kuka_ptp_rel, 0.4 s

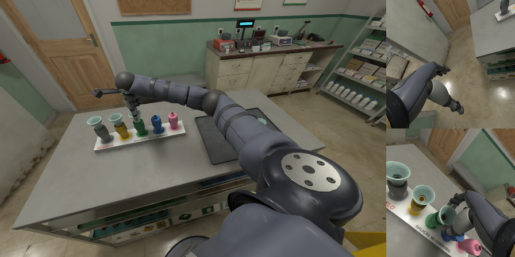R joints 78 29 -70 78 45 -82 60, 694 -176 169, -1 2 -100, 96 -27 -1, 52, tips 15 11 125, 24 78 125, 6 78 125, -10 41 59, -21 41 53. L joints -29 68 73 118 85 -98 7, 349 506 295, 0 0 -100, -100 0 0, 96, tips 15 12 123, 21 -106 124, 4 -106 125, -13 -107 122, -28 -104 102. Torso joints 725. Base. Head -41 45. Camera 112 -53 579, 54 -46 -70, -65 -76 0

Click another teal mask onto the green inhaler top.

R: PTP_REL {A1 0.10, A2 0.10, A3 0.11, A4 0.31, A5 0.08, A6 -0.30, A7 0.04}
R: GRIP(58.4)
R: SET_thumb({thumb_x -0.3, thumb_y -10.5, thumb_z 0.1})
R: SET_index({index_x 0.8, index_y 6.4, index_z 0.7})
R: SET_middle({middle_x 0.0, middle_y 6.5, middle_z 0.4})
